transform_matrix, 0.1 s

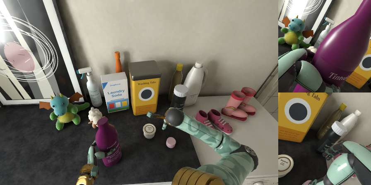R 278 -444 189, 16 1 -99, 22 -98 2, 62, tips 12 2 104, 17 77 105, 3 77 105. L 410 -210 151, -8 -96 -26, -100 8 1, 58, tips 13 -7 105, 17 -78 107, 3 -76 105. Camera 112 -69 716, 50 -56 -67, -75 -67 0
right matrix: 0.962 0.219 0.164 0.278 0.220 -0.975 0.012 -0.444 0.162 0.024 -0.986 0.189; gripper: 0.062; thumb: 0.012 0.002 0.104; index: 0.017 0.077 0.105; middle: 0.003 0.077 0.105
left matrix: -0.014 -0.997 -0.076 0.410 -0.257 0.077 -0.963 -0.210 0.966 0.007 -0.257 0.151; gripper: 0.058; thumb: 0.013 -0.007 0.105; index: 0.017 -0.078 0.107; middle: 0.003 -0.076 0.105

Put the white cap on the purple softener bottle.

right matrix: 0.968 0.245 0.051 0.251 0.246 -0.969 0.002 -0.460 0.050 0.010 -0.999 0.153; index: 0.018 0.077 0.105; middle: 0.003 0.076 0.105
left matrix: -0.014 -0.997 -0.074 0.410 -0.258 0.075 -0.963 -0.210 0.966 0.006 -0.259 0.151; gripper: 0.043; thumb: 0.014 -0.027 0.102; index: 0.017 -0.073 0.108; middle: 0.003 -0.066 0.104
